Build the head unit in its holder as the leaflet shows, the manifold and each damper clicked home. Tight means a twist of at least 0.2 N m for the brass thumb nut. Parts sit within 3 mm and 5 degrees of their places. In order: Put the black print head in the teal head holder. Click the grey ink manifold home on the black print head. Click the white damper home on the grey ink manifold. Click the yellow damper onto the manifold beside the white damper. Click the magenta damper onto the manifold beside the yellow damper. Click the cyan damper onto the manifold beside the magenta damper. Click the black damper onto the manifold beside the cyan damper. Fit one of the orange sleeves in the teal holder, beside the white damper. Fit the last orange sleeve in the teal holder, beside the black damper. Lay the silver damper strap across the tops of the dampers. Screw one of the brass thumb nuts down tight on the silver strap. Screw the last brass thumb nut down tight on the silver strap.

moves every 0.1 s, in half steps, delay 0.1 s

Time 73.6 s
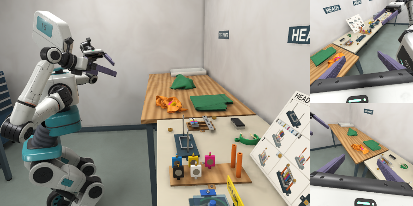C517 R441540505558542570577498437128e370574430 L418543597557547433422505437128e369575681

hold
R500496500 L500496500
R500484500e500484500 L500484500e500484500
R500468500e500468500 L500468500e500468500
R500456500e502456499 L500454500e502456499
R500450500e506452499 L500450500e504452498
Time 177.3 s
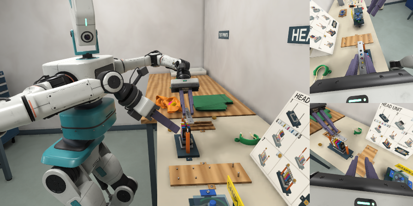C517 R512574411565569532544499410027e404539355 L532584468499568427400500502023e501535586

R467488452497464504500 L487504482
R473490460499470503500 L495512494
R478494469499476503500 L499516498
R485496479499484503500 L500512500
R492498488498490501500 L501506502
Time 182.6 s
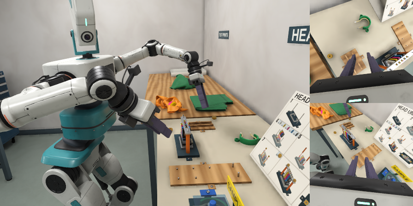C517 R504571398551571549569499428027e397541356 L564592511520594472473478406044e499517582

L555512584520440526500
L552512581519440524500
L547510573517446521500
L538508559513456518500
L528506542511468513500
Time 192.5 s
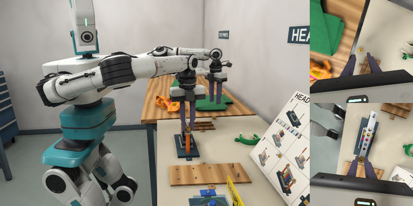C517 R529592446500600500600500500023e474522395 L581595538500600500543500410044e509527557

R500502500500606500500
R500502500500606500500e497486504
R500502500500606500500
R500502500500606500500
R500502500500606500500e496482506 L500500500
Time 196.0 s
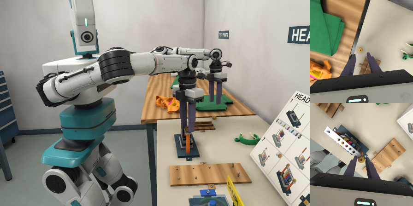C517 R529592447500600500561500421034e474518396 L581595538500600500543500410044e509527557

R500500500500392500500
R500500500500392500500e501508497
R500500500500392500500
R500500500500392500500
R500500500500392500500
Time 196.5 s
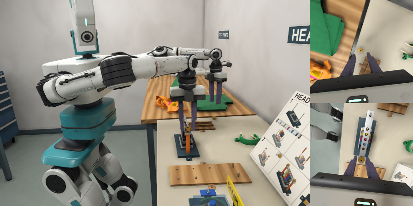C517 R529592447500600500599500513034e474522395 L581595538500600500543500410044e509527557

R500500500500392500500
R500502500500392500500e498506496
R500500500500392500500
R500498500500392500500
R500500500500392500500
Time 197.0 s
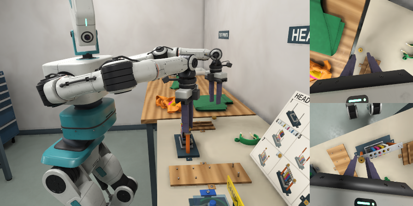C517 R529592447500600500539500592034e475525394 L581595538500600500543500410044e509527557

R499502498500392500500
R500500500500396500466
R500500500500416500500e500500500
R500500500499440498500
R500500500499468498500
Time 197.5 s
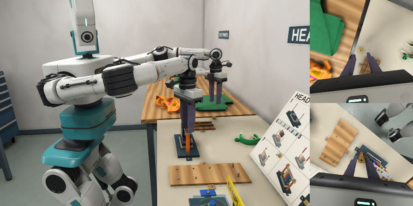C517 R529592446500600500451500587026e475527394 L581595538500600500543500410044e509527557

R500500500500490500500
hold
hold
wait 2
R500500500500524500500
R500500500500550500500
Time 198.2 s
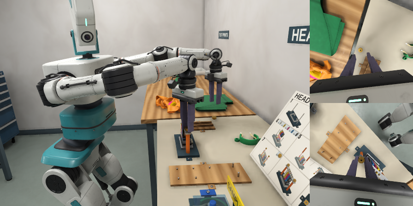C517 R529592446500600500446500584024e475527394 L581595538500600500543500410044e509527557

R500500500500576500500
R502500499500596500500
R502500499500606500500
R502500499500608500500e500486504
R502500499500608500500
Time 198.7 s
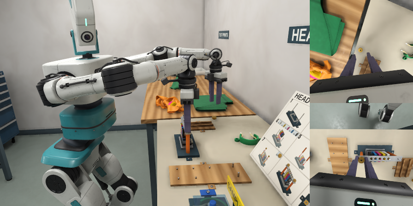C517 R529592447500600500526500597024e475526394 L581595538500600500543500410044e509527557

R502500499500608500500
R502500499500608500500
R502500499500608500500
R501500497500608500500e497484504
R501500497500608500500
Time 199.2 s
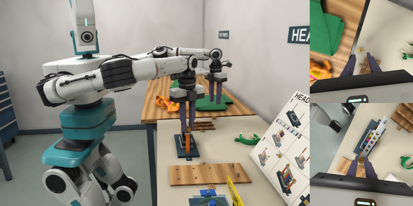C517 R529592447500600500596500527024e475524394 L581595538500600500543500410044e509527557

R499498498500608500500
R499498498500608500500
R499498498500608500500
R499498498500608500500
R499498498500608500500e496478506
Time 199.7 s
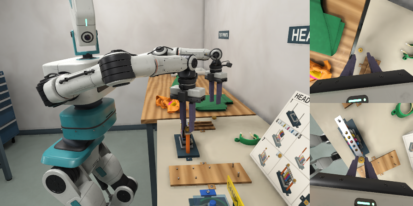C517 R529592447500600500572500431024e474520395 L581595538500600500543500410044e509527557

R499498498500608500500
R499498498500608500500
R499498498501608502500
R500498500501608502500
R500498500500608500500
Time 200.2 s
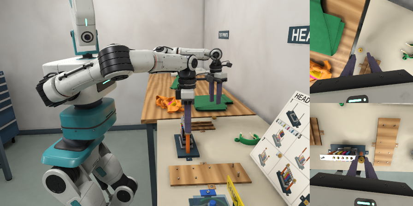C517 R529592446500600500477500403024e473516397 L581595538500600500543500410044e509527557

R500498500500608500500
R500498500500608500500e494476510
R500498500500608500500
R500498500500608500500
R500498500500608500500
